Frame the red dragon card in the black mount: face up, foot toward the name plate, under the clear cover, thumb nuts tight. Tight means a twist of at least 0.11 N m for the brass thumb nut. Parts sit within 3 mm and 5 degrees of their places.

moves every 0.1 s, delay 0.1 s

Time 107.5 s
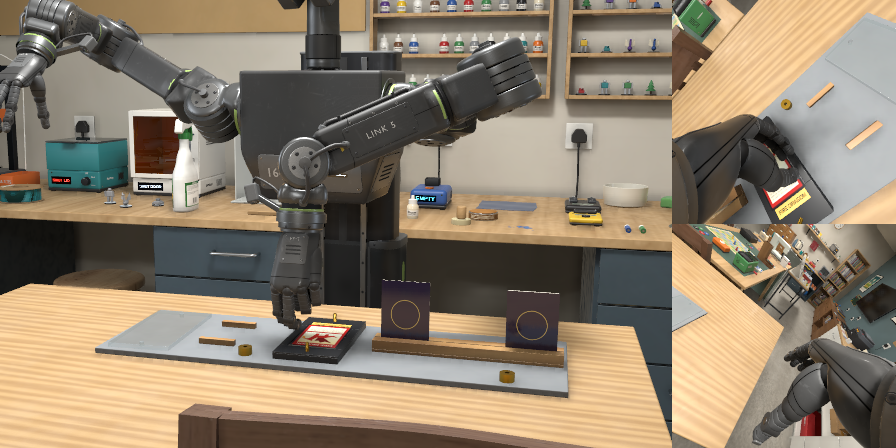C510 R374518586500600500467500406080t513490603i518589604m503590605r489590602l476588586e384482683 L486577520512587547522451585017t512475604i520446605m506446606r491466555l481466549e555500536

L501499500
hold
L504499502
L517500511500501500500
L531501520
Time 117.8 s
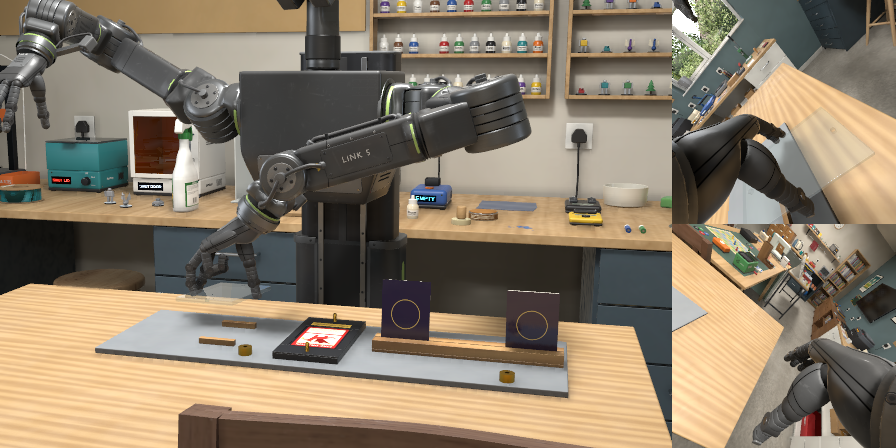C510 R374518586500600500467500406080t513490603i518589604m503590605r489590602l476588586e384482683 L461576547498600497597502476081t513508604i520413605m506413606r492465549l482466545e553511534

L544496463503500499500e539506511
L544498463504500499500e534507511
L544499463504499499500e531508511
L545501463504499499500e527508511
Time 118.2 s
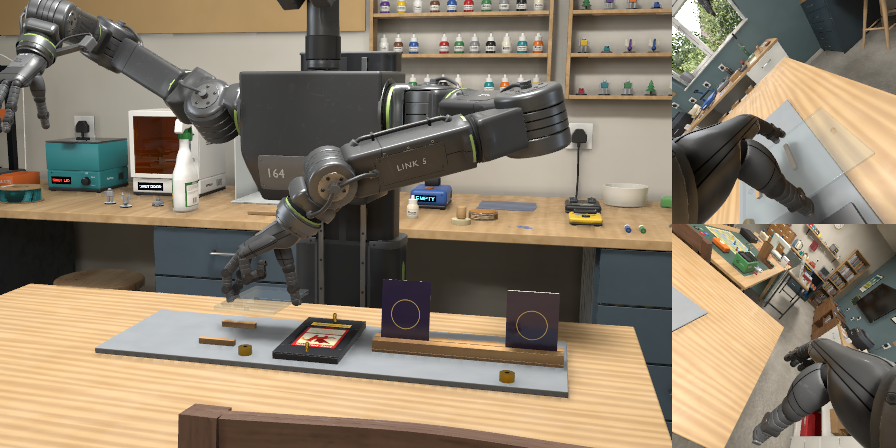C510 R374518586500600500467500406080t513490603i518589604m503590605r489590602l476588586e384482683 L476575533498600502597502476081t513508604i520413605m506413606r492465549l482466545e568513538

L545503463503499498500
L545503463503500498500
L536502471
L522501483502500499500
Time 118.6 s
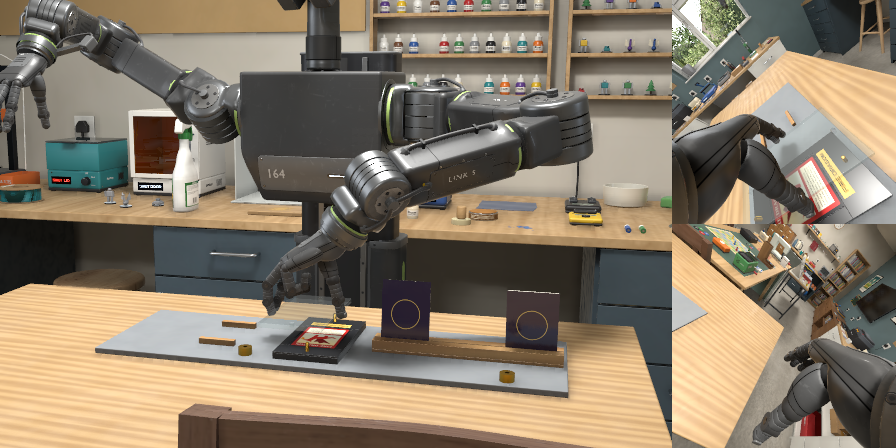C510 R374518586500600500467500406080t513490603i518589604m503590605r489590602l476588586e384482683 L492576520500600506597502477081t513508604i520413605m506413606r492465549l482466545e577516542

hold
hold
Lt499491502i500505502r499499499
L500499501
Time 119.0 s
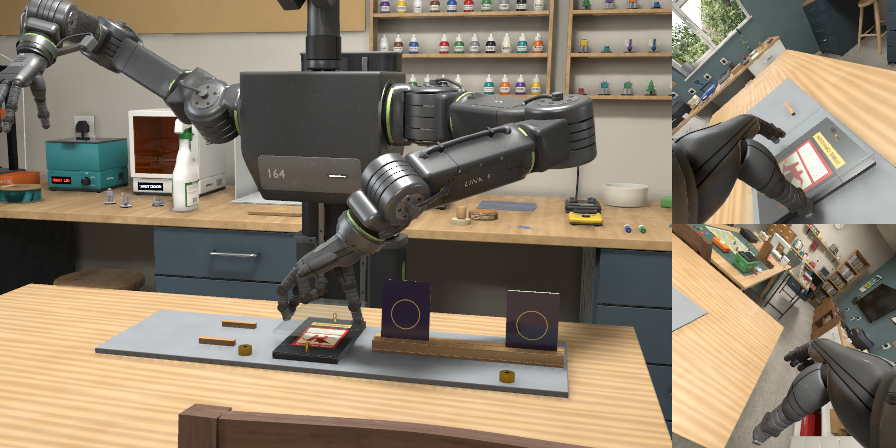C510 R374518586500600500467500406080t513490603i518589604m503590605r489590602l476588586e384482683 L495577517500600507597502477081t513508604i520413605m506413606r492465549l482466545e579517543

hold
hold
L500503501499500500500
L499507501
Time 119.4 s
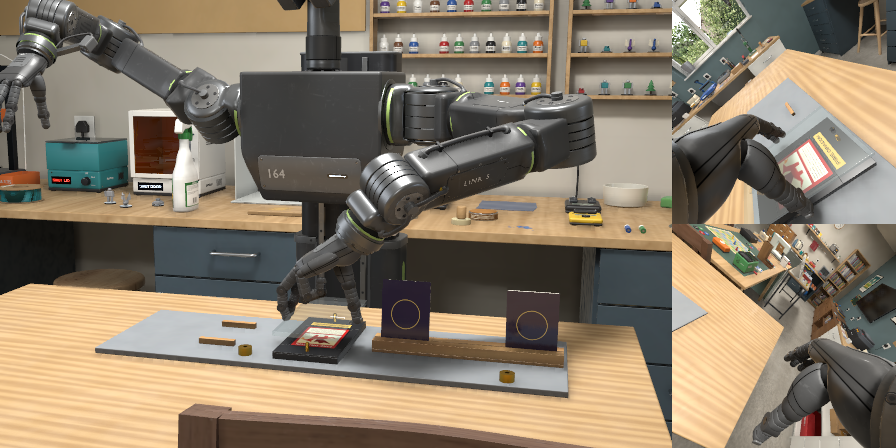C510 R374518586500600500467500406080t513490603i518589604m503590605r489590602l476588586e384482683 L495577517500600507597501477081t511508604i520413605m506413606r491465549l482466545e579517543

L499508501t501492502m500503500
L499505500
L500502500
L501501500
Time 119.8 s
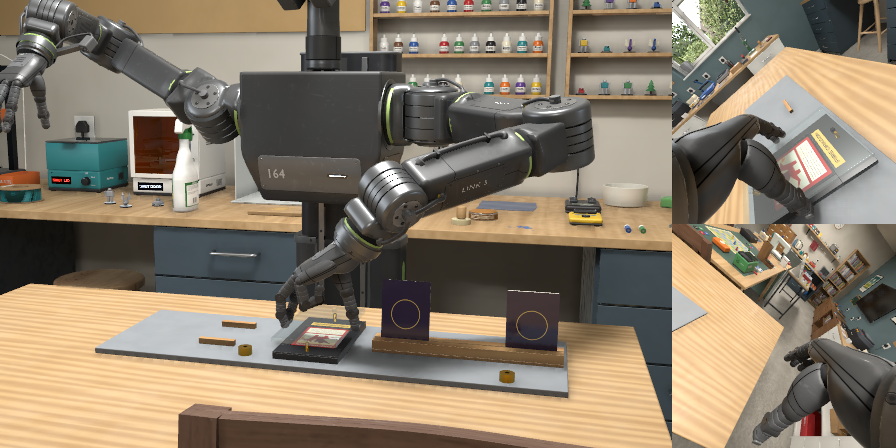C510 R374518586500600500467500406080t513490603i518589604m503590605r489590602l476588586e384482683 L495579517501600507597501477081t512508604i520413605m506413606r491465549l482466545e578519543

L502501500
L503501501
L502501502
hold
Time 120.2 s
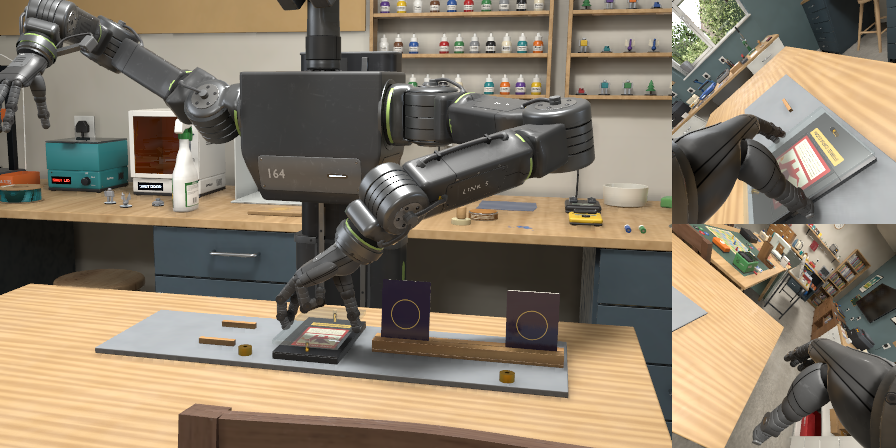C510 R374518586500600500467500406080t513490603i518589604m503590605r489590602l476588586e384482683 L495580517500600506597501477081t512508604i520413605m506413606r491465549l482466545e578519543

L499500502
L499501501
L499502500
L500504500
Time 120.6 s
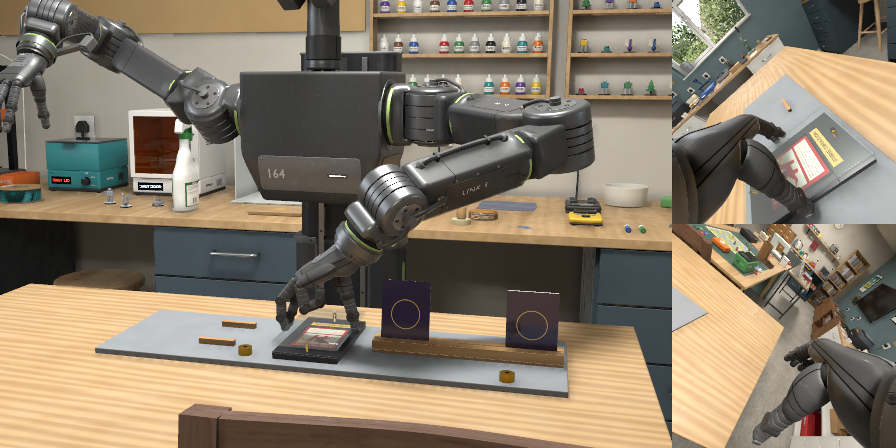C510 R374518586500600500467500406080t513490603i518589604m503590605r489590602l476588586e384482683 L495580517500600506597501477081t512508604i520413605m506413606r491465549l482466545e578519543

L501505500
L501505501
hold
hold
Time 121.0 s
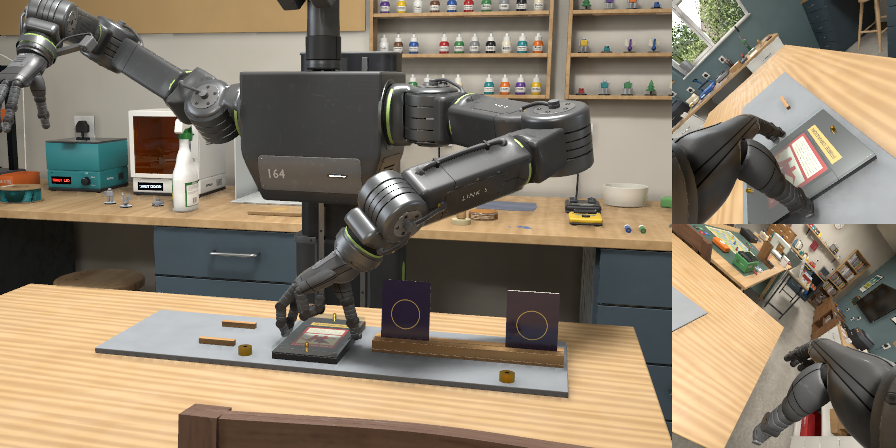C510 R374518586500600500467500406080t513490603i518589604m503590605r489590602l476588586e384482683 L495582517500600507597501477081t512508604i520413605m506413606r491465549l482466545e578520543

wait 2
L501499501t501494501i499504501m500502500
L501498501t500498500i500501500m500501500
Lt500501500i500499500m500499500
Lt500501500i500499500m500498500
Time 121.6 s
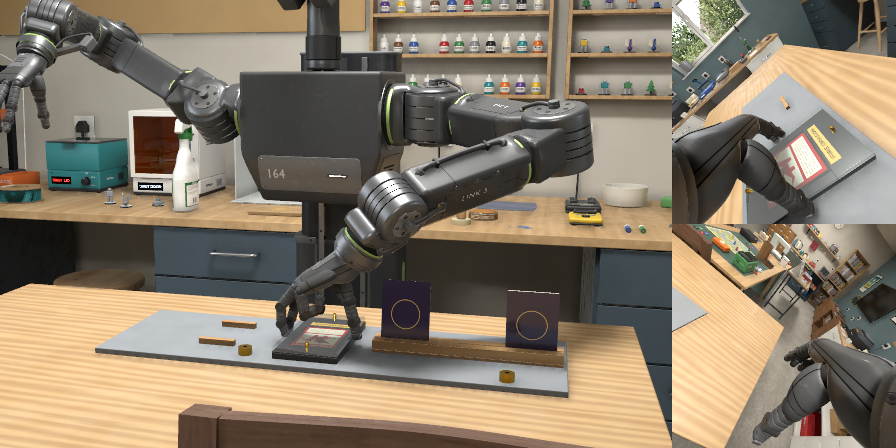C510 R374518586500600500467500406080t513490603i518589604m503590605r489590602l476588586e384482683 L495582517500600507597501477081t512509603i520413605m506413605r491465549l482466545e578520543

Lt500502500i500498500
hold
hold
L501491500t500501500r500500501l500500501e499494499
L499483500500499500500t500493502i500503501m499502500r500502507l500501505e501489500
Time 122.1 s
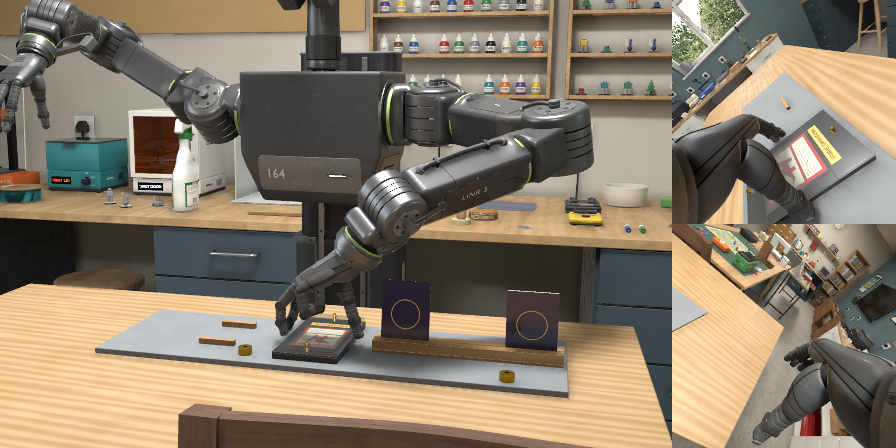C510 R374518586500600500467500406080t513490603i518589604m503590605r489590602l476588586e384482683 L495582517500600506597501477081t512511603i520412605m506411605r491465549l482466545e578520543

L491480496499492500500t500487502i500508501m499508500
L482484492498483500500i500511500m500511500
L473489488498474499500t501491500m500511500
L468493485498469500500i500504498m500512500
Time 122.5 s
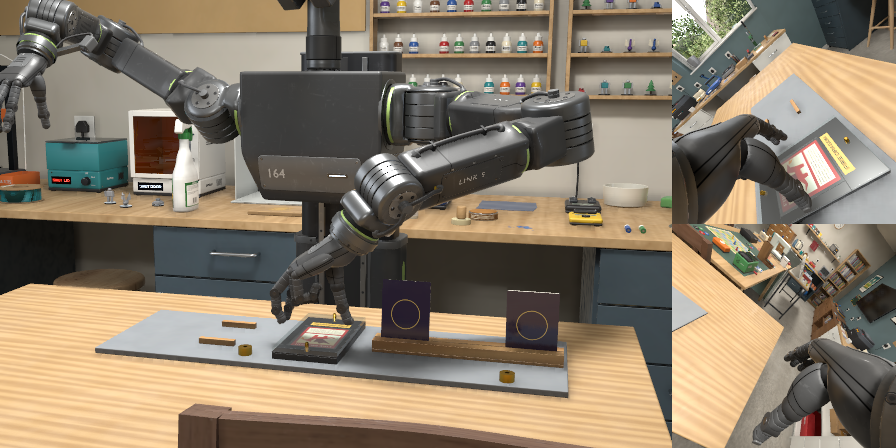C510 R374518586500600500467500406080t513490603i518589604m503590605r489590602l476588586e384482683 L492576515500600506599501486070t512502605i520421607m505418605r491467555l482467550e577516542

L465495483497465500500t500496499i500506499m500512500
L464495483496464500500t500497498i500511500m500512500e469474489
L463495483496465500500t500492499i500512500m500510500
L465495484496467500500t500490500i500507500m500505500
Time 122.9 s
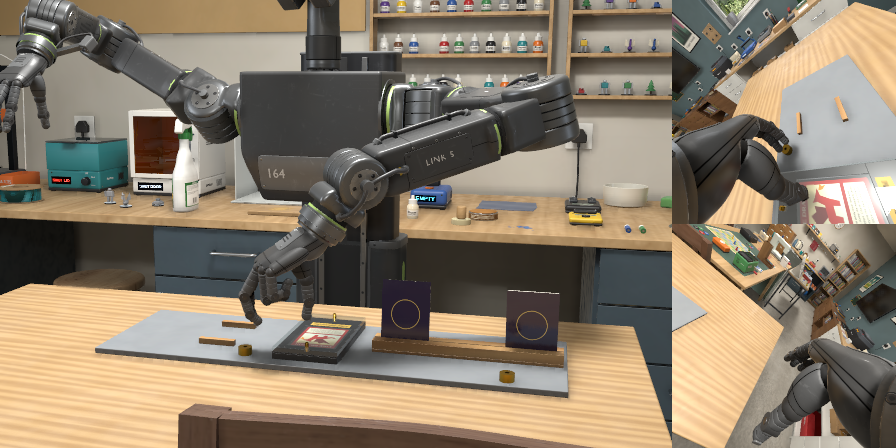C510 R374518586500600500467500406080t513490603i518589604m503590605r489590602l476588586e384482683 L480575509500600503597499526051t513495605i520430605m505433606r491467555l482467550e569510539

L475497489497477500500t500489500i500505500m500503500
Lt500497500m500503499l501500500
Lm500501500
Lt500501500
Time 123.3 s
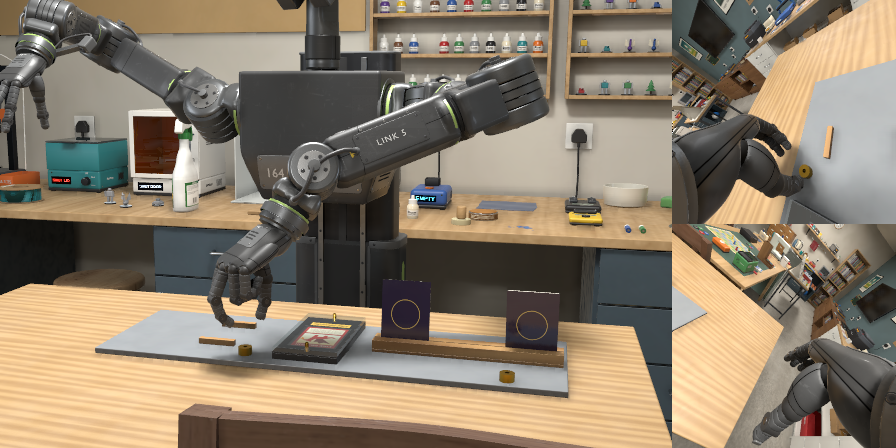C510 R374518586500600500467500406080t513490603i518589604m503590605r489590602l476588586e384482683 L470574505500600500584500554033t513484605i520438605m505439605r491467555l482467550e558505536

Lt500495500i500502500m500502500r500499499
Lt500498500i500501500m501500500r500499500
Lt500497500i500501500m500501500
L501505501i500499500m500499500
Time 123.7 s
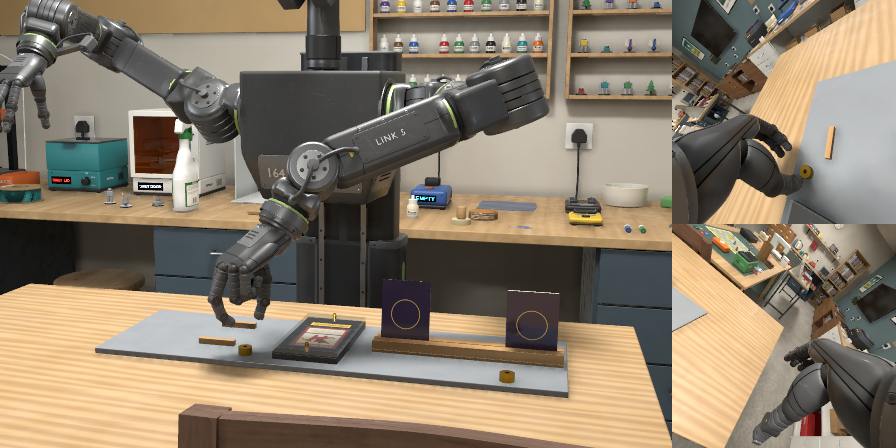C510 R374518586500600500467500406080t513490603i518589604m503590605r489590602l476588586e384482683 L470573505500600500584500554030t513483605i520440605m505440605r491466555l482467550e558505536

L503514502
L503520502
L503520502
L502517501
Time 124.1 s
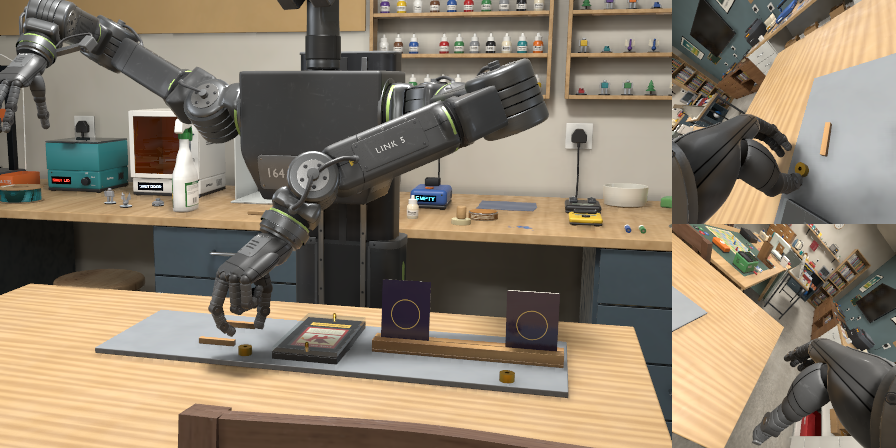C510 R374518586500600500467500406080t513490603i518589604m503590605r489590602l476588586e384482683 L470577505500600500584500554031t513482605i520439605m505440605r491466555l482467550e558507536

L501514501
L501510501
L501506501
hold
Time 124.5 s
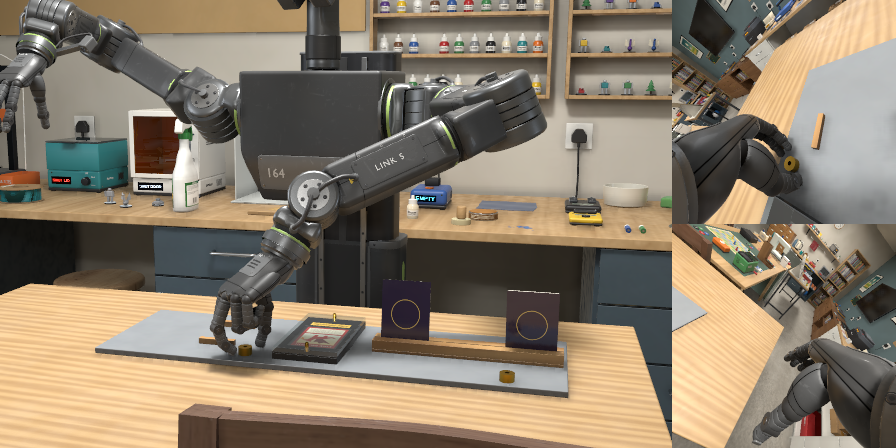C510 R374518586500600500467500406080t513490603i518589604m503590605r489590602l476588586e384482683 L471583505500600500584500554031t513482605i520439605m505439605r491466555l482467550e558511535

hold
Lt500495500i500505500m500505500
hold
Lt500495500i500506500m500505500
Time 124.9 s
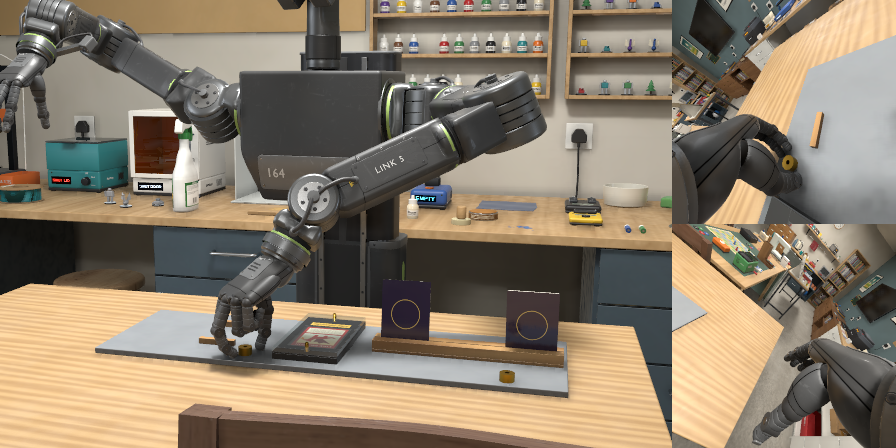C510 R374518586500600500467500406080t513490603i518589604m503590605r489590602l476588586e384482683 L471584505500600500584500554027t513481605i520441606m505442605r491466555l482467550e558511535

Lt500495500i500506500m500505500
Lt500495500i500505500m500505500
Lt500495500
Lt500497499i500502499m500502499
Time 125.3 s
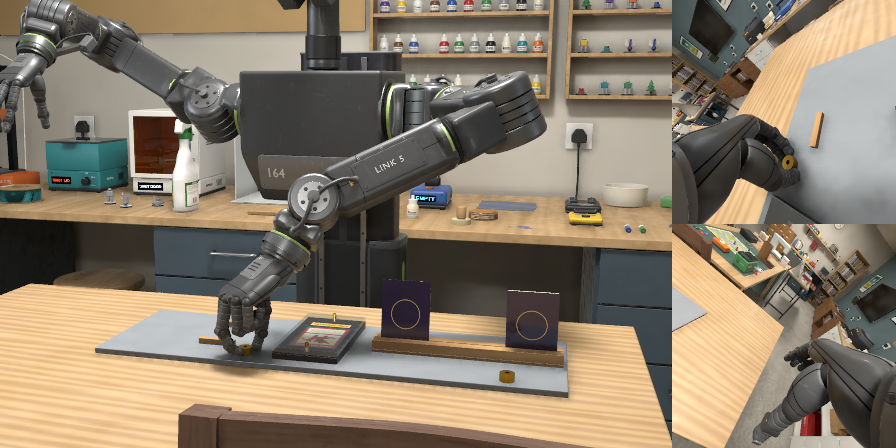C510 R374518586500600500467500406080t513490603i518589604m503590605r489590602l476588586e384482683 L471584505500600500584500554016t513476605i520448606m505448605r491466555l482467550e558511535

Lt500492498i500504499m500504499r500500498l500500499
Lt500490497i499505499m500505498l500500498
Lr500500498l501500498
Li499504499r500500498l501500498
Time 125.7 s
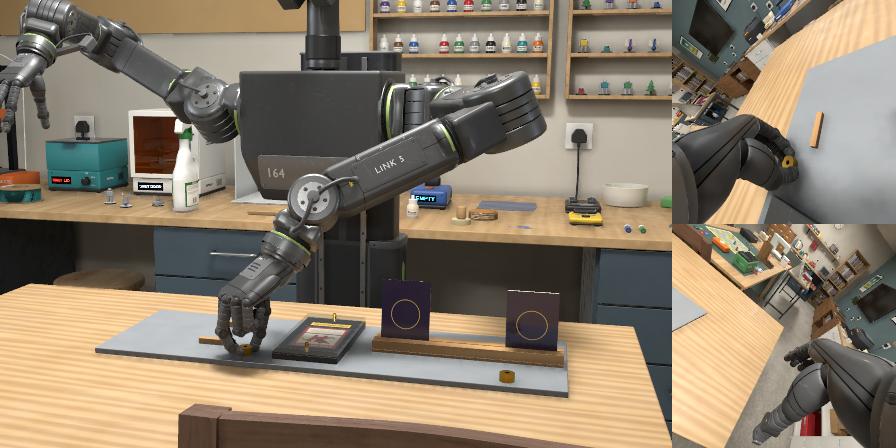C510 R374518586500600500467500406080t513490603i518589604m503590605r489590602l476588586e384482683 L471584505500600500584500554011t513474604i520451605m506449605r491466554l482467548e558511535

Lt500494499i500503499r500500498l501500498
Lt500496499i500502499m499503499r500500498l500500498
Lr500500498
Lm500502499r500499498l500499499
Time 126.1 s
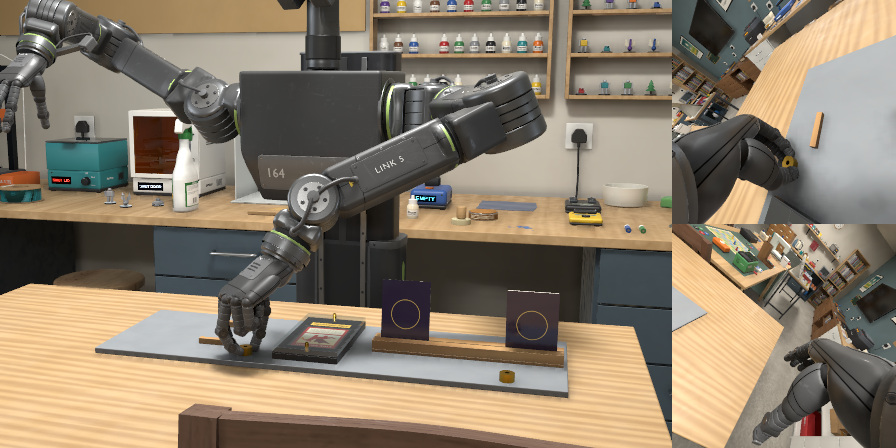C510 R374518586500600500467500406080t513490603i518589604m503590605r489590602l476588586e384482683 L471584505500600500584500554011t513474604i520451605m505449605r492466552l482467546e558511535

hold
Lt500496499r500499500
L501494501e498493500
L501484501
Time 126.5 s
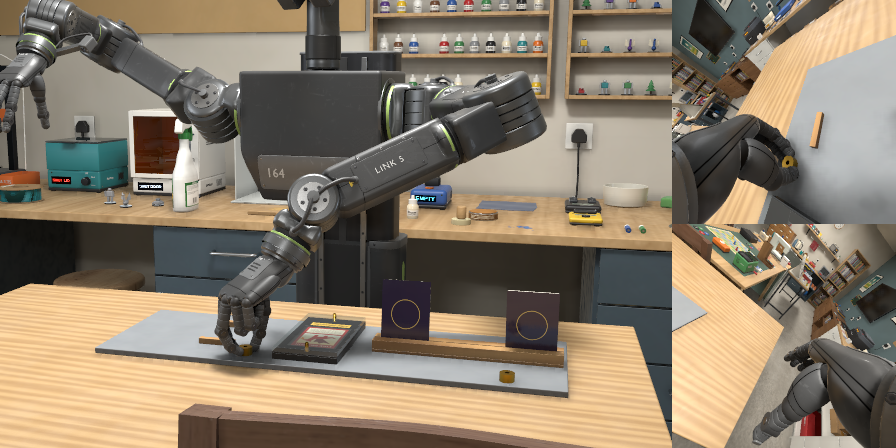C510 R374518586500600500467500406080t513490603i518589604m503590605r489590602l476588586e384482683 L471584505500600500584500554012t513474604i520451605m506449605r492465550l482466545e558511535

L506476499500498500500
L516476497500493500500
L530482494500486500500
L543491492500479500500
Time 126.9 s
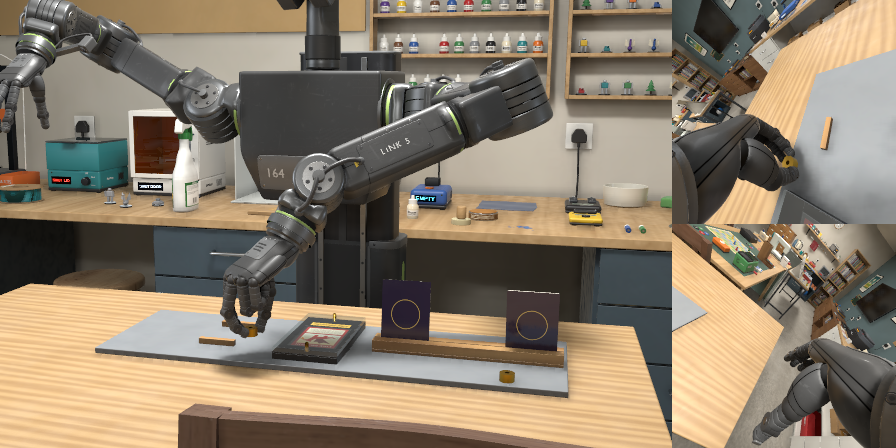C510 R374518586500600500467500406080t513490603i518589604m503590605r489590602l476588586e384482683 L474577504500600500581500558012t513474604i520451605m506449605r492465551l482466546e560507536

L551497490501474500500t501495499m499504499r500500499
L553500489501472500500t501494499i499503500e533501513
L544500491500477500500t501493498i499503499r500500498l500500499
L526500495i499504499
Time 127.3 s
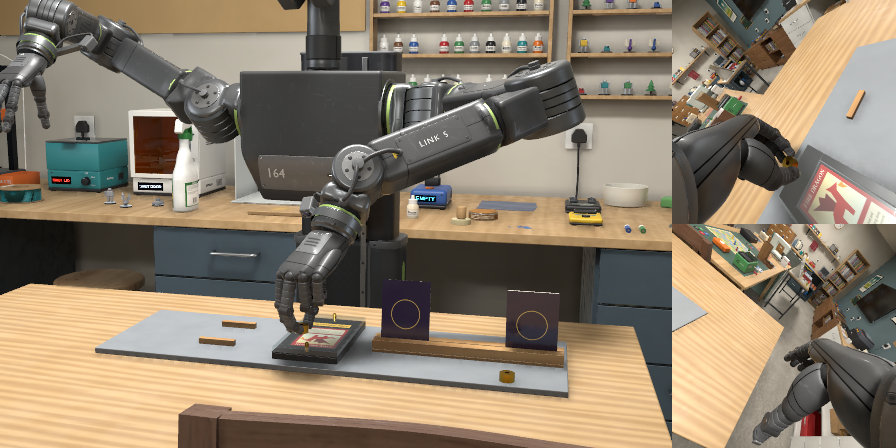C510 R374518586500600500467500406080t513490603i518589604m503590605r489590602l476588586e384482683 L491575500500600500560500580012t513474605i520451605m505449605r492465550l482466545e572507540

Lt500495499i500503499
L502500500500499500500t500497499i500502499m501502499r500500501
Ll500500501
Li500501500r500500502l500500502
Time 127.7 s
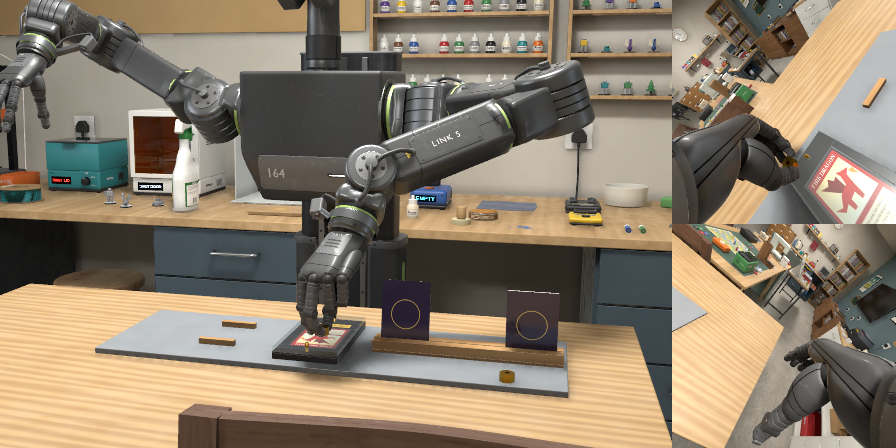C510 R374518586500600500467500406080t513490603i518589604m503590605r489590602l476588586e384482683 L495575499500600500553500585012t513474605i520451605m505449605r492465549l482466545e576507542

Rt504502501i500502499 Lt500497500m500501500r500500502
Rt528520501i501511495m500507499r500503499 Ll501501502
Rt548546491i503519490m500518495r499510496l498503498
Rt546568474i504528480m500527490r497520490l495506496 Lt500497499r500500501
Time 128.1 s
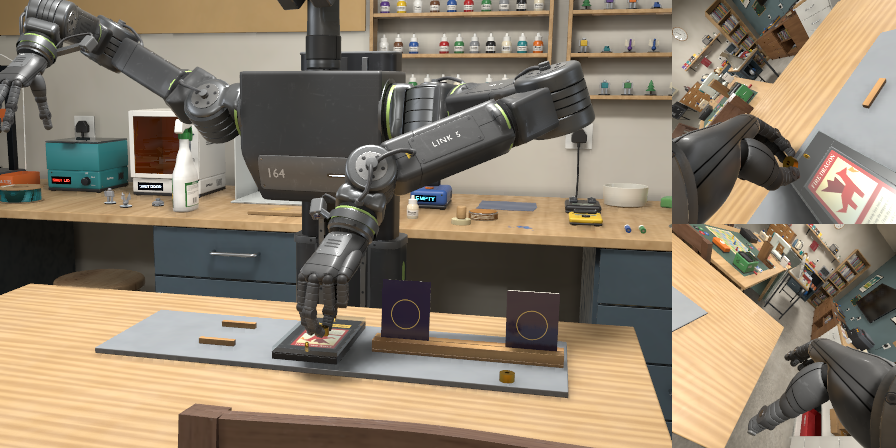C510 R374518586500600500467500406080t528499605i518594602m503593605r489591602l476588586e384482683 L495575499500600500553500585013t513475605i520451605m506449606r492465552l482467547e576507542

Rt515576461m500526487r497523486l492511491
Rt489558466m500519488r497518488l492513488
Ri501506494m500510492r498513489l495508491
Rt489510496i501501499m500503497
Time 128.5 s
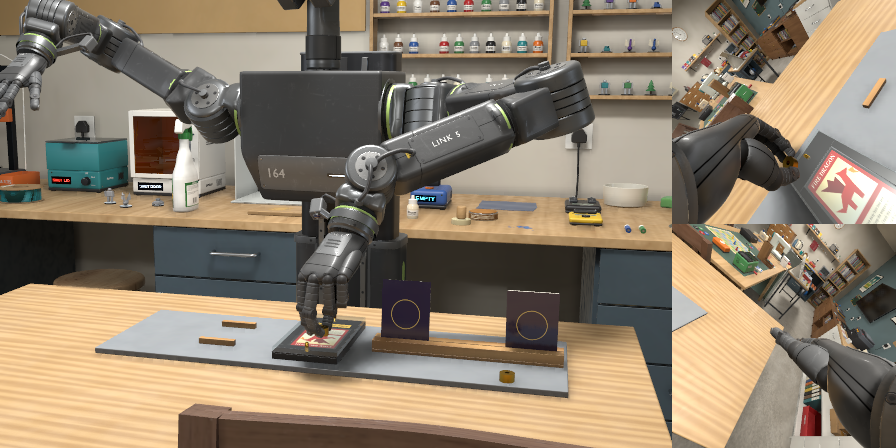C510 R374518586500600500467500406027t557579566i521616587m503623591r486616588l468599577e384482683 L495575499500600500553500585012t513475605i520451606m506449606r492465552l482467547e576507542

Rt494499504i502498502m501481512r500495504l499500499
Rt493491511i502488510m501433512r502455518l502481511
Rt486486513i502483512m501412479r505418499l509446507
Rt478485511i501479513m501431455r506422463l513433480
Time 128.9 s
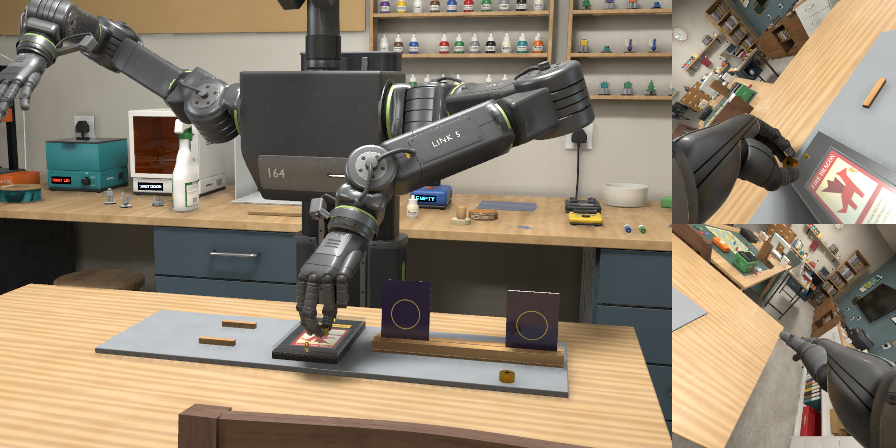C510 R374518586500600500467500406005t548579572i524610592m504582606r486594599l469590584e384482683 L495575499500600500553500585012t513475605i520451606m506449606r492465552l482467547e576507542

Rt481491505m500471456r508455451l510452459
Rt488495501i500493504m500496479
Rt494494497i500497501r499500487l503499485
Rt502494498m500501495r499500495l501501495
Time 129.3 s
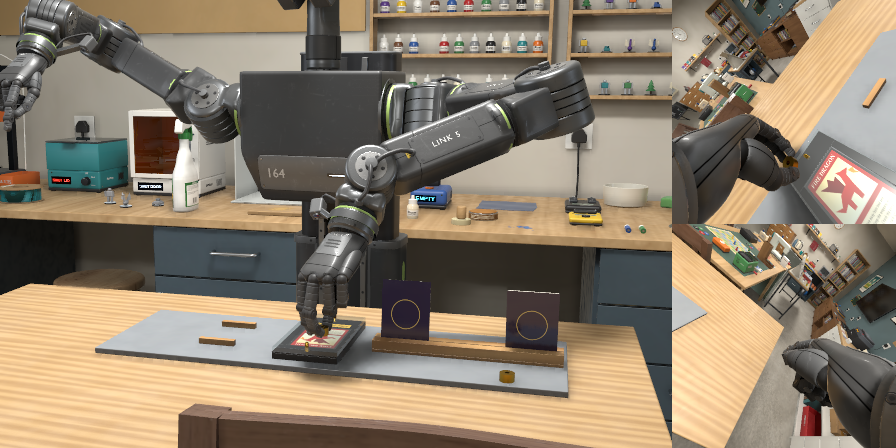C510 R374518586500600500467500406000t526571580i524594602m504533558r492531554l481530549e384482683 L495575499500600500553500585012t513475605i520451606m506449606r492465552l482467547e576507542

R501500501t501497500r500501497
R499505499t500498500 Lt500498500r500500501l500500501
R497514496499501498500t500498500e491513495 Li500501500
R495526491498501497500e483526492
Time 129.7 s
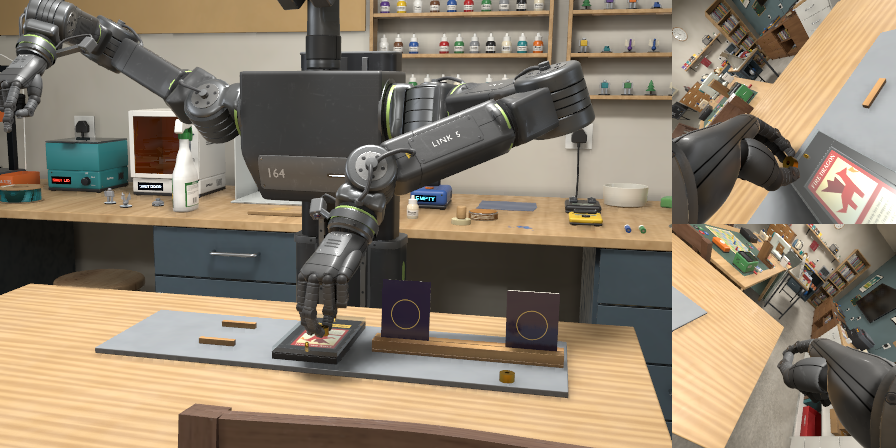C510 R374519586500600500466500406000t527567579i524592602m504534554r492532550l481531546e384482683 L495575499500600500553500585013t513475605i520451605m506449606r492465553l482467548e576507542

R496537485498501496500e477537487 Lr500501501
R500548478498500496500e473547480 Lt500498499l500500501
R509558469497498495500e472555471
R523564459496495496500e473560460 Li500500499
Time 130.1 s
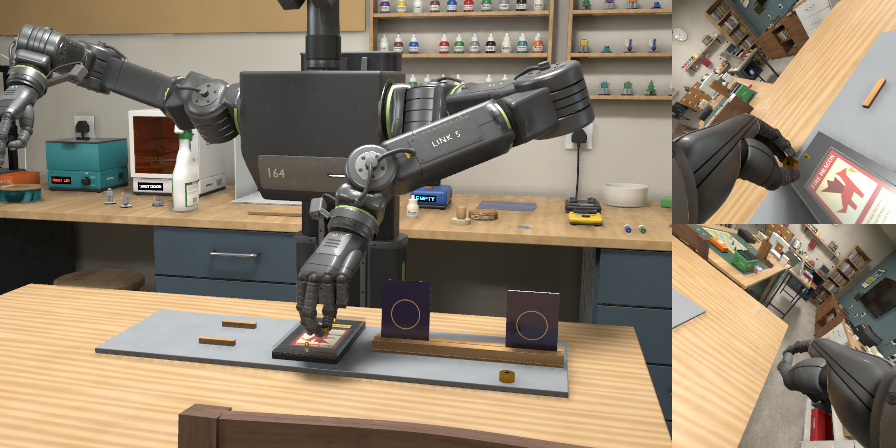C510 R373534580506600498466500406000t528566579i524592602m504534554r492532550l481531546e376494679 L495575499500600500553500585013t513475605i520451606m506449606r492466554l482467549e576507542

R539566449495492497500e477564449
R558563442494489498500e482566437
R576556439492486499500e491563428 Lt500496499i499501500m500502499
R594546439489482501500e500555421 Lt500494499i499502500m500503499r500499499l500500499
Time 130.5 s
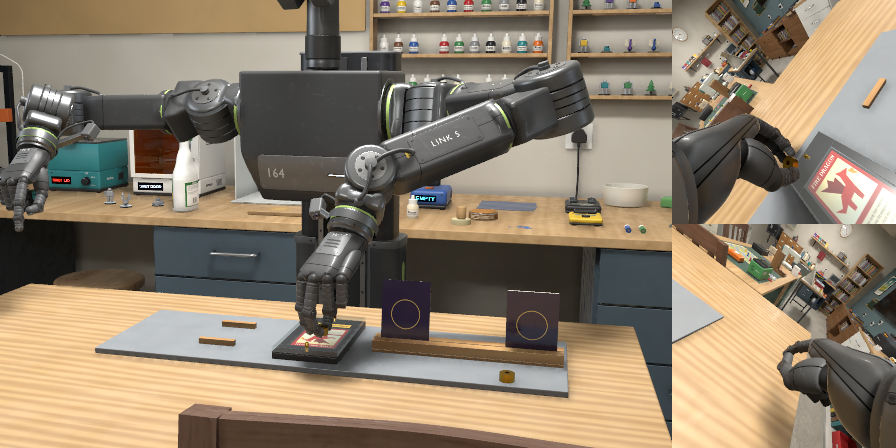C510 R387557561511599493475496403000t528565579i524592602m504534554r492532550l481531546e368516662 L495575499500600500553500585013t513475604i520450605m506449606r492466554l482467549e576507542

R609535444487479503500e509546416 Li499503500r500500498l500500498
R618523453485477503500e518537415 Li500503499m499503498
R621513465483476504500e525527418 Lt500496499r500500498l500499498
R617504478482476503500e530518425 Li500502499
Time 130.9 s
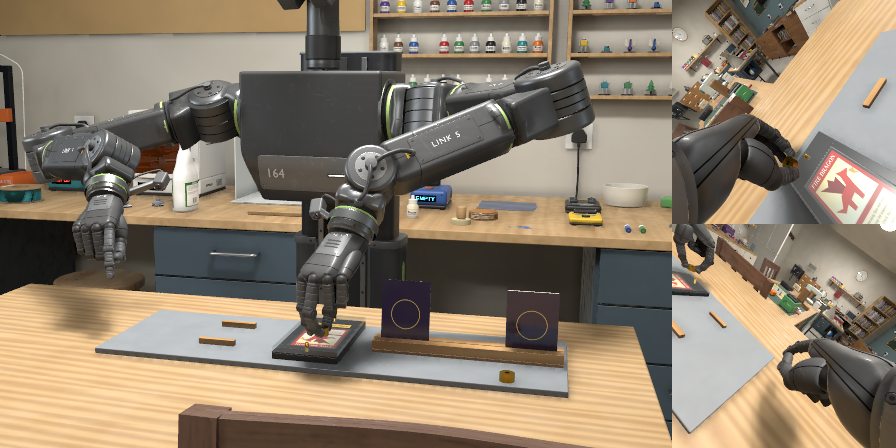C510 R425569541511598482501482402000t528565579i524592602m504534554r492532550l481531546e369534633 L495575499500600500553500585012t513474605i520451605m505449605r492466552l482467547e576507542

R609499491483476503500e532511434 Lt500497499m500502499
R596496500485478502500e532506444 Li500501500m500502500
R578495506487482501500e528503456 Lt500496499
R559496508489486500500e522500468 Lt500495499
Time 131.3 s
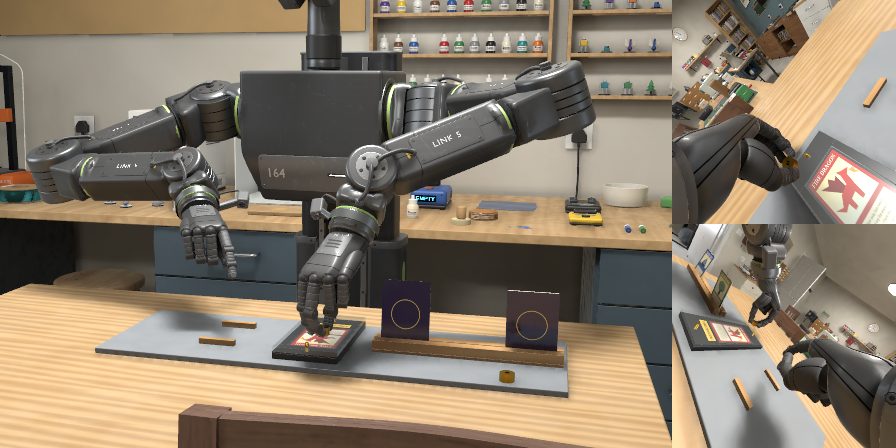C510 R462570536514593467529464411000t528565579i524592602m504534554r492532550l481531546e380539608 L495575499500600500553500585012t513475604i520451605m505449605r492466551l482466546e576507542

R538497508493490500500e515500480 Lt500496499
R520498506496494500500e508499490 Lt500497499
Lm500502499r500500501l501501501
Lt500498499
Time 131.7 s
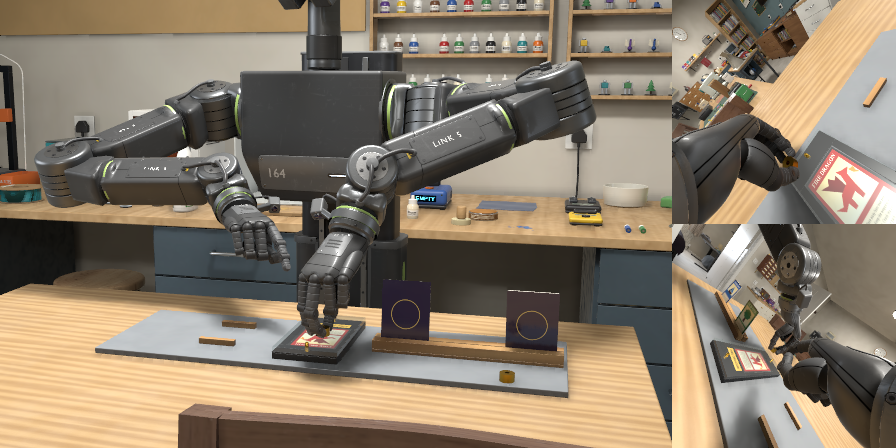C510 R475569538518590461538457418000t528565579i524592602m504534554r492532550l481531546e387539599 L495575499500600500553500585012t513474604i520451605m505449606r492466551l482466546e576507542

R500499501 Lt500498500
Lt500496499
Lt500494499i499502499m500502499
Lt500495499r500500499l500499499
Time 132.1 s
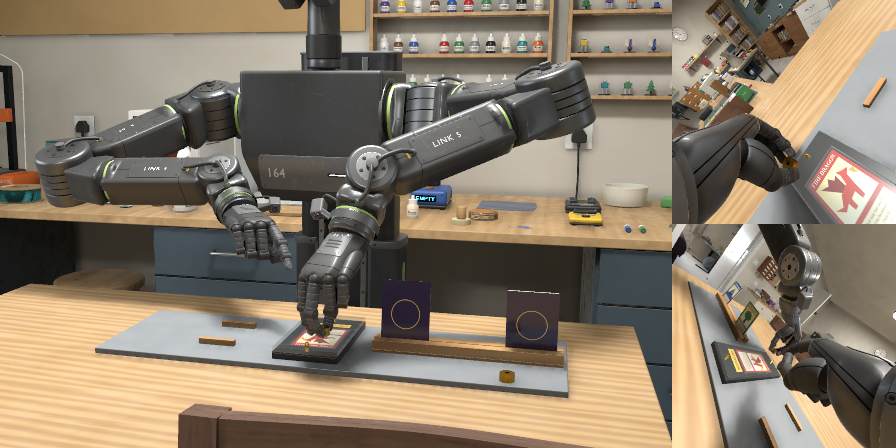C510 R476569538518590461539457419000t528565579i524592602m504534554r492532550l481531546e387539599 L495575499500600500553500585012t513475604i520451605m505449605r492466552l482467547e576507542

hold
R499499502
hold
hold
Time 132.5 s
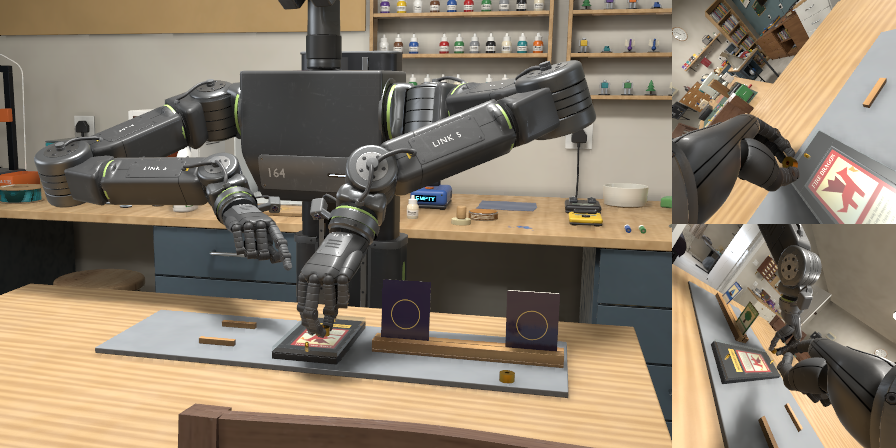C510 R475568538518590461539457419000t528565579i524592602m504534554r492532550l481531546e387539599 L495575499500600500553500585012t513474604i520451605m505449605r492466551l482466546e576507542

hold
R506516489
R512533478
R513542475
R510539481
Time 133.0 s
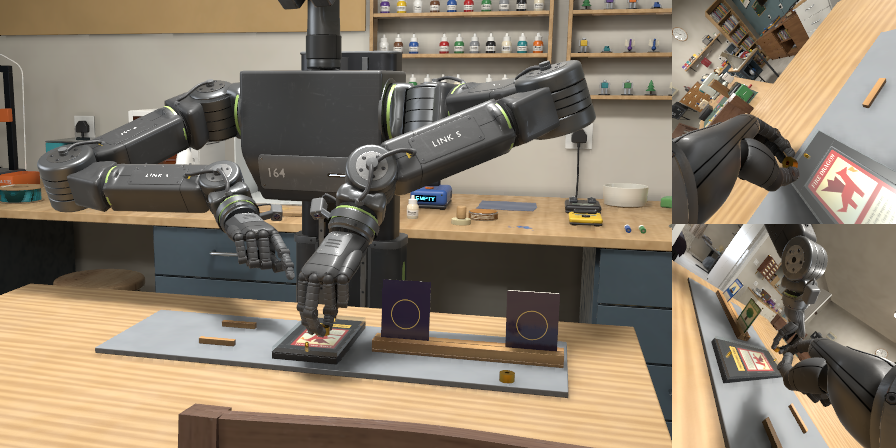C510 R477573534518590461539457418000t528565579i524592602m504534554r492532550l481531546e389542598 L495575499500600500553500585012t513474604i520451605m505449605r492466551l482466546e576507542

R505531491e511517499
R502523498e506512502
R500516501e503509503
R499512503e501507504
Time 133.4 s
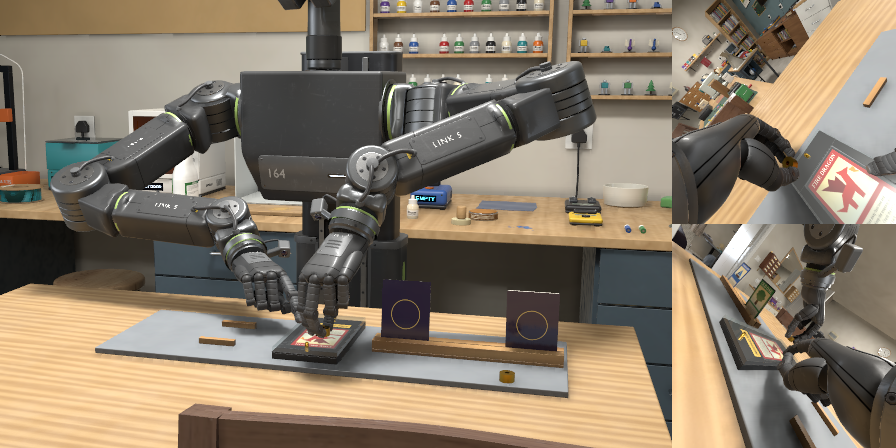C510 R480586529518590461539457419000t528565579i524592602m504534554r492532550l481531546e394549597 L495575499500600500553500585012t513474604i520451605m505449605r492466551l482466546e576507542

R499507502e500505503
R499505502e500502501
hold
hold
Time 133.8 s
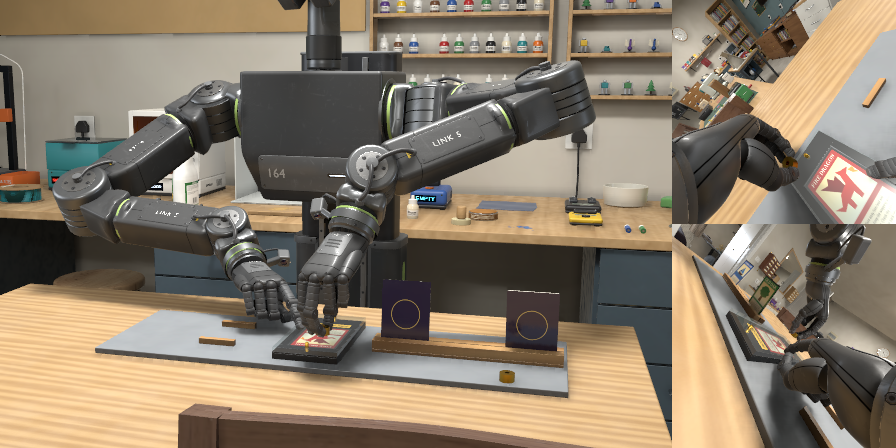C510 R480588530519590460538456419000t528565579i524597600m504534554r492532550l481531546e394551598 L495575500500600500553500585012t513474604i520451605m505449605r492466551l482466546e576507542

Ri500495502
Ri500494502 L499499501
Ri500493503 L493501502
L486503504
L485504504
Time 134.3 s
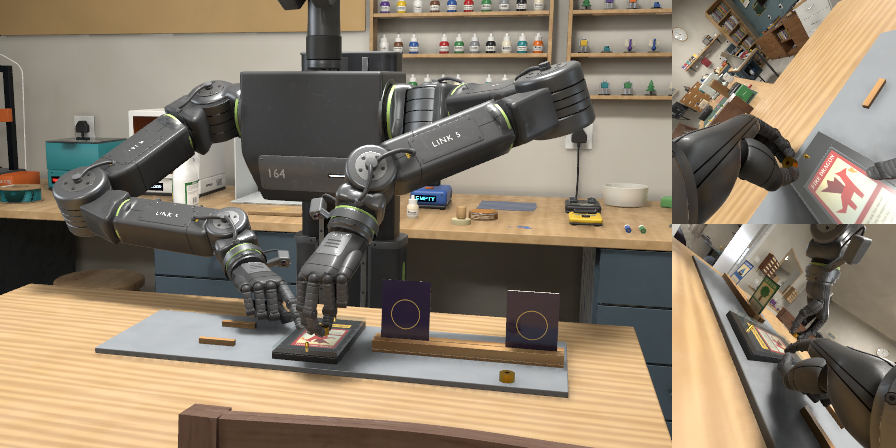C510 R480588530519590460538456419000t528565579i525597600m504534554r492532550l481531546e394551598 L495575500499600500553500585012t513474604i520451605m505449605r492466551l482466546e576507542

Ri499492503 L489504503
Ri499490504 L495504502
L498504501
Ri499489504 L500503501
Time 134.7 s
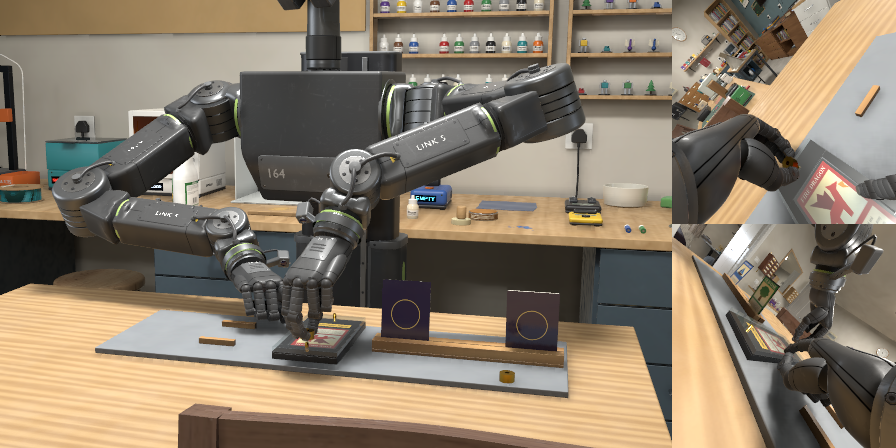C510 R480588530519590460538455419000t528565579i525596600m504534554r492532550l481531546e394551598 L490577500500600500553500585012t513474604i520451605m505449605r492466551l482466546e572508540

Ri499488504 L500502501
Ri499488504 L500502501
Ri499487504 L501501502
Ri499487504 L500501502
